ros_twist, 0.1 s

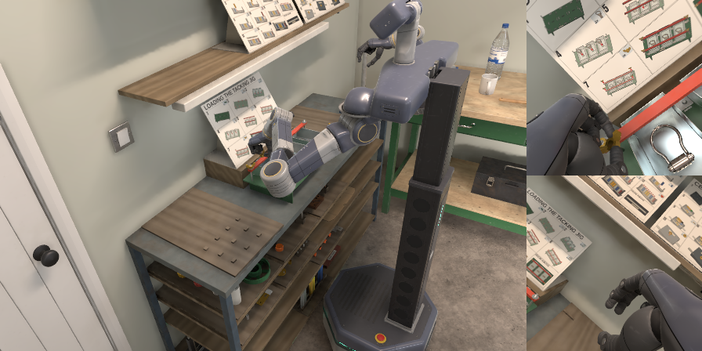R 331 -429 399, 47 12 -88, 85 23 48, 30, tips 15 24 125, 24 69 125, 6 69 125, -10 40 66, -21 40 59. L 499 170 176, 0 0 -100, -100 3 0, 5, tips 18 -33 107, 18 -59 109, 6 -45 63, -10 -43 56, -22 -42 51. Base. Camera -339 1265 1038, 50 -65 -57, -82 -57 -7

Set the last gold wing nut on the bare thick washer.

right_twist: {linear: {x: 0.000, y: 0.000, z: 0.000}, angular: {x: 0.00, y: 0.00, z: 0.00}}
right_gripper: {position: 0.030}
right_thumb: {thumb_x: 0.000, thumb_y: 0.000, thumb_z: 0.000}
right_index: {index_x: 0.000, index_y: 0.000, index_z: 0.000}
right_middle: {middle_x: 0.000, middle_y: 0.000, middle_z: 0.000}
right_ring: {ring_x: 0.000, ring_y: 0.000, ring_z: 0.000}
right_little: {little_x: 0.000, little_y: 0.000, little_z: 0.000}
left_twist: {linear: {x: 0.016, y: -0.231, z: 0.025}, angular: {x: -0.06, y: 0.03, z: -0.38}}
left_gripper: {position: 0.000}
left_thumb: {thumb_x: 0.000, thumb_y: 0.000, thumb_z: 0.000}
left_index: {index_x: 0.000, index_y: 0.000, index_z: 0.000}
left_middle: {middle_x: 0.000, middle_y: 0.000, middle_z: 0.000}
left_ring: {ring_x: 0.000, ring_y: 0.000, ring_z: 0.000}
left_little: {little_x: 0.000, little_y: 0.000, little_z: 0.000}
cmd_vel: {linear: {x: 0.000, y: 0.000}, angular: {z: 0.00}}
